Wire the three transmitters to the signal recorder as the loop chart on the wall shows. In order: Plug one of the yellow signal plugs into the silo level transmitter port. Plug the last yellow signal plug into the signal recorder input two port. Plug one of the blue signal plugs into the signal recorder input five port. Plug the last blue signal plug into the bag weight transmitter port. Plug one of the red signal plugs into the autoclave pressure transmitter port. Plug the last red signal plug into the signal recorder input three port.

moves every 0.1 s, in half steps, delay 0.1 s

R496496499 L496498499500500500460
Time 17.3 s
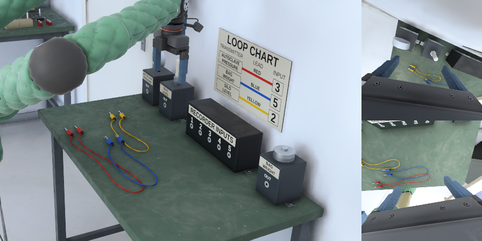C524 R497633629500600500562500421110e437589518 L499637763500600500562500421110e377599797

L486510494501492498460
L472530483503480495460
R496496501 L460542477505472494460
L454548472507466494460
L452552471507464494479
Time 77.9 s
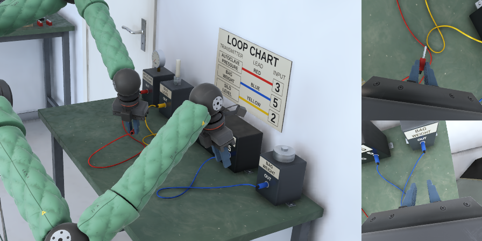C524 R539681589531594518549500413028e441697511 L474700670512594532593501462013e406598751

L577496471499536498500e528532460
L579496470498536499500
L578496468499536498500
L577498471499534498500
L580500476499536498500
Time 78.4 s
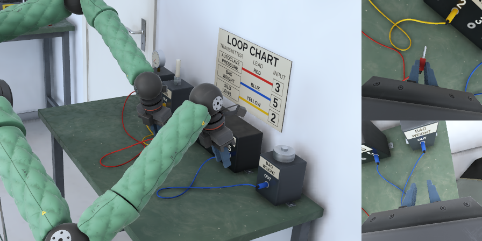C524 R539681589531594518549500413028e441697511 L494700662521594527577501436013e411604744

L583504485499536498500
L580508497499536498500
L574512511499534498500
L562514519499528498500
L543510518
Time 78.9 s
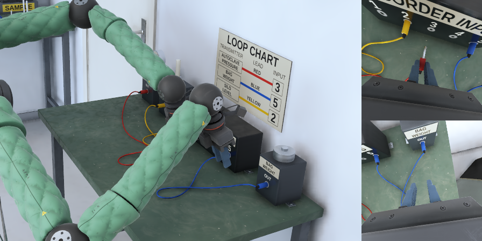C524 R539681589531594518549500413028e441697511 L517703661528594518552501414013e416615740

L525506513
L511502507
L503500503
hold
hold
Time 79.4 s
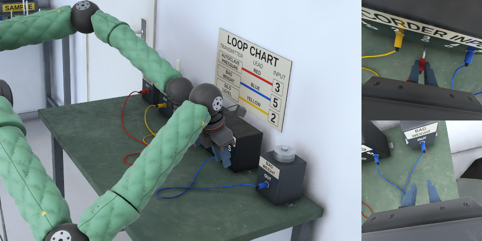C524 R539681589531594518549500413028e441697511 L523705663529594517549500413013e417619739

hold
L503496510498502501500
L507496517
L513496517
L519496513
L523496514
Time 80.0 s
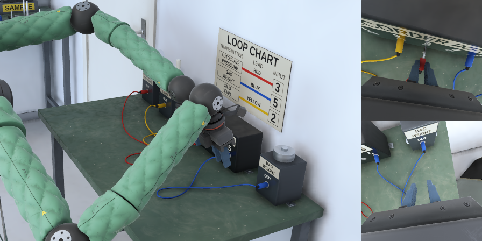C524 R539681590531594518549500413028e441697511 L525705666529594516548500412013e417621740

L525496515
L528494517
L528496517
L524496516
L516498510
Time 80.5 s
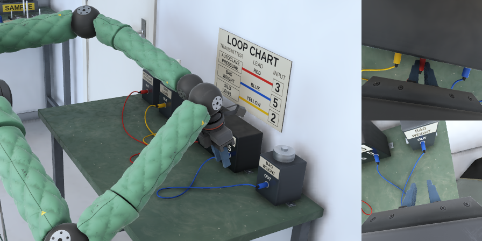C524 R538681589531593518549500413028e441697511 L531705669528595516549500413013e419624738

hold
hold
hold
L503498503
L496498501
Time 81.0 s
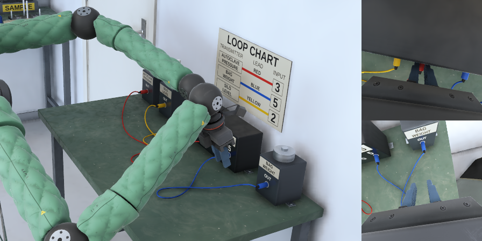C524 R539681589531593518549500413028e441697511 L532705669527595516548501413013e419625738

L496498499
hold
hold
hold
L496496499499500498540
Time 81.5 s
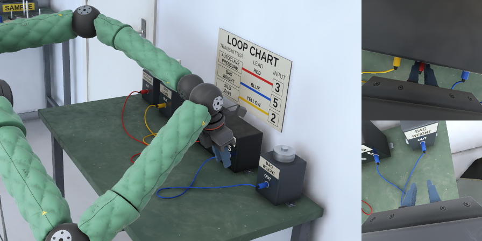C524 R539681590531594518549500413028e442697511 L532705669529594516548500412013e418624739

L496496499500500500540
L496496501500500500535
hold
L496494501
L494480500
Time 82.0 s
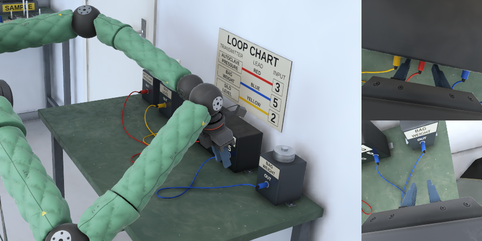C524 R539681589531594518549500413028e441697511 L531705669529594516548500412056e418623739

L491462497
L483440493
L473424485e491464490
L456422478
L443422469
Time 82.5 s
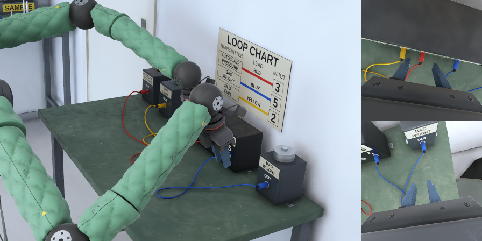C524 R539681589531594518549500413028e441697511 L527691667530594516548500413056e416616740

L436428467
L431432464
R498496501 L428436463
L433442464
L446452472
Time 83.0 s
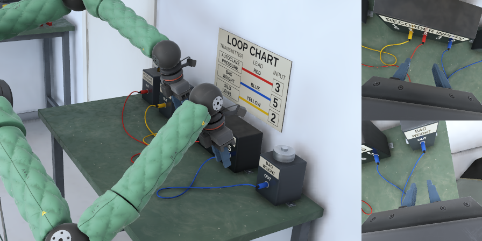C524 R539681589531594518549500413028e441697511 L509673657530594516548500412056e410600742

L463468482
L481484491
hold
hold
hold
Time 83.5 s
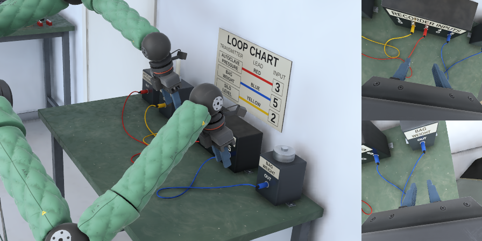C524 R539681589531594518549500413028e442697511 L503668653529594516548500413056e407595742

hold
hold
hold
L498496501
hold
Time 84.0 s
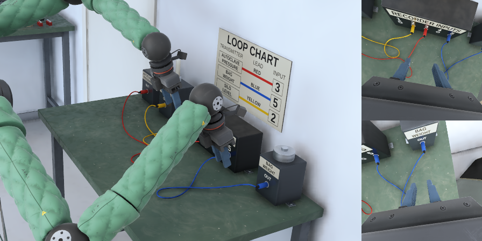C524 R539681589531594518549500413028e441697511 L503668653529594516548500412056e407595742

hold
hold
hold
hold
hold
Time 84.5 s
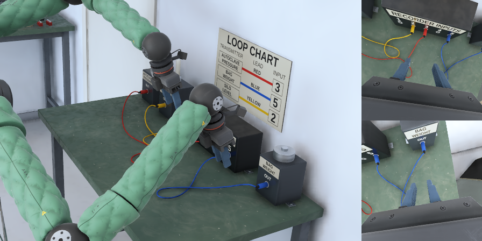C524 R539681589531594518549500413028e441697511 L503668653529594516548500412056e407595742

done
